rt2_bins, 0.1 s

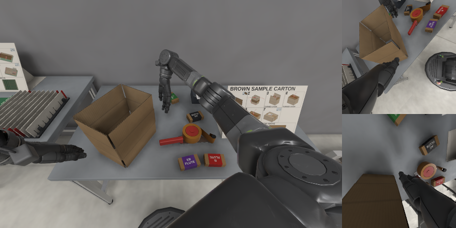R 553 -240 211, -13 88 -45, -24 -47 -85, 23, tips 55 104 74, 25 135 106, 5 148 107, -16 137 106, -37 110 98. L 336 156 281, -30 30 -91, -64 64 42, 23, tips 56 -104 74, 25 -135 106, 4 -148 107, -16 -136 106, -36 -115 94. Base. Head -32 46. Camera 66 -41 670, 58 -37 -73, -53 -85 1

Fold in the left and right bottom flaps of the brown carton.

0 128 128 128 128 128 128 193 128 128 128 128 128 128 128 128 128 128 128 128 128 128 128 129 128 128 128 128 128 194 128 128 128 128 128 128 128 128 128 128 128 128 128 128 128 132 145 117 128 128
